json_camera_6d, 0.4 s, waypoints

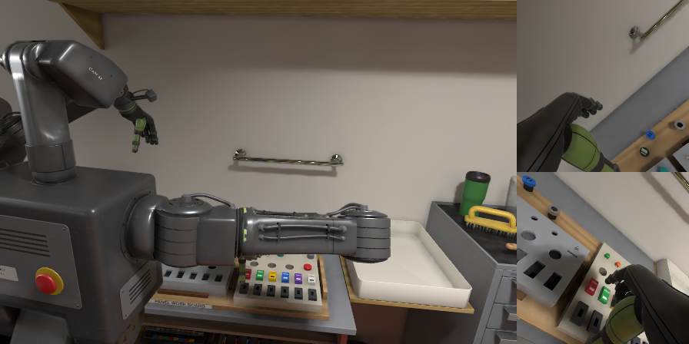R -37 279 936, -2 95 31, 11 -31 95, 70, tips 15 -11 123, 15 104 124, 6 44 75, -10 40 66, -21 39 60. L -372 -89 1051, -3 95 31, -22 30 -93, 96, tips 15 12 123, 21 -106 124, 4 -106 125, -13 -107 122, -28 -104 102. Base. Camera 681, 3 -95 -31
{"right": {"position": [-0.037, 0.279, 0.936], "rotation": [-0.993, -0.055, 0.101, 0.113, -0.306, 0.945], "gripper": 0.070, "thumb": [0.015, -0.011, 0.123], "index": [0.015, 0.104, 0.124], "middle": [0.006, 0.044, 0.075], "ring": [-0.010, 0.040, 0.066], "little": [-0.021, 0.039, 0.060]}, "left": {"position": [-0.372, -0.089, 1.051], "rotation": [0.975, 0.095, -0.200, -0.219, 0.295, -0.930], "gripper": 0.096, "thumb": [0.015, 0.012, 0.123], "index": [0.021, -0.106, 0.124], "middle": [0.004, -0.106, 0.125], "ring": [-0.013, -0.107, 0.122], "little": [-0.028, -0.104, 0.102]}, "base": [0.000, 0.000, 0.000]}

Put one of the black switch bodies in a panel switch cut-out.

{"right": {"position": [-0.040, 0.328, 0.948], "rotation": [-0.993, -0.056, 0.101, 0.113, -0.305, 0.946], "gripper": 0.037, "thumb": [0.015, 0.011, 0.114], "index": [0.015, 0.079, 0.110], "middle": [0.006, 0.044, 0.075], "ring": [-0.010, 0.040, 0.066], "little": [-0.021, 0.038, 0.060]}, "left": {"position": [-0.372, -0.089, 1.051], "rotation": [0.975, 0.095, -0.200, -0.219, 0.296, -0.930], "gripper": 0.096, "thumb": [0.015, 0.012, 0.123], "index": [0.021, -0.106, 0.124], "middle": [0.004, -0.106, 0.125], "ring": [-0.013, -0.107, 0.122], "little": [-0.028, -0.104, 0.102]}, "base": [0.000, 0.000, 0.000]}
